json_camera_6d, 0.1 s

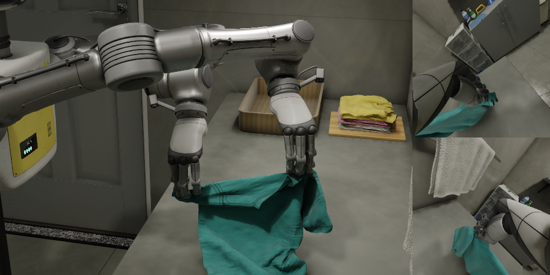R 189 60 1206, 8 96 26, 10 25 -96, 0, tips 17 43 134, 27 55 136, 4 54 136, -11 52 131. L -45 109 1265, 7 92 38, 12 -39 91, 0, tips 17 -40 135, 26 -54 136, 9 -55 138, -11 -52 131. Base. Camera 726, 0 -92 -38
{"right": {"position": [0.189, 0.060, 1.206], "rotation": [0.991, -0.105, 0.079, 0.104, 0.248, -0.963], "gripper": 0.000, "thumb": [0.017, 0.043, 0.134], "index": [0.027, 0.055, 0.136], "middle": [0.004, 0.054, 0.136], "ring": [-0.011, 0.052, 0.131]}, "left": {"position": [-0.045, 0.109, 1.265], "rotation": [-0.990, 0.017, 0.141, 0.123, -0.386, 0.914], "gripper": 0.000, "thumb": [0.017, -0.040, 0.135], "index": [0.026, -0.054, 0.136], "middle": [0.009, -0.055, 0.138], "ring": [-0.011, -0.052, 0.131]}, "base": [0.000, 0.000, 0.000]}

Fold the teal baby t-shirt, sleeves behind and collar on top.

{"right": {"position": [0.192, 0.062, 1.219], "rotation": [0.988, -0.114, 0.100, 0.126, 0.257, -0.958], "gripper": 0.000, "thumb": [0.022, 0.076, 0.118], "index": [0.020, 0.034, 0.126], "middle": [0.005, 0.044, 0.130], "ring": [-0.011, 0.052, 0.131]}, "left": {"position": [-0.042, 0.112, 1.277], "rotation": [-0.991, 0.020, 0.132, 0.115, -0.379, 0.918], "gripper": 0.000, "thumb": [0.022, -0.076, 0.119], "index": [0.020, -0.034, 0.126], "middle": [0.006, -0.041, 0.130], "ring": [-0.011, -0.051, 0.131]}, "base": [0.000, 0.000, 0.000]}
